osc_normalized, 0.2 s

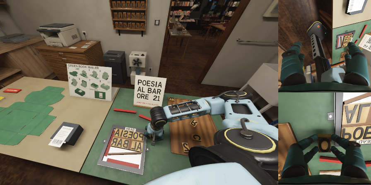R 289 -206 72, 0 -1 -100, 64 77 -1, 31, tips 18 -23 131, 19 23 131, -19 23 131, -19 -24 131. L 245 433 349, 0 -39 -92, 72 -64 27, 112, tips 19 66 131, 19 -66 131, -19 -66 131, -19 66 131. Base. Camera 126 -34 654, 65 -30 -70, -42 -91 0

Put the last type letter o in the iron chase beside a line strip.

[-0.134, 0.352, -0.020, -0.004, -0.008, 0.047, 0.71, 0.000, 0.000, 0.000, 0.000, 0.000, 0.000, 0.000, 0.000, 0.000, 0.000, 0.000, 0.000, 0.002, 0.002, -0.001, 0.000, 0.000, 0.000, -1.00, 0.000, 0.000, 0.000, 0.000, 0.000, 0.000, 0.000, 0.000, 0.000, 0.000, 0.000, 0.000, 0.000, 0.000, 0.000]
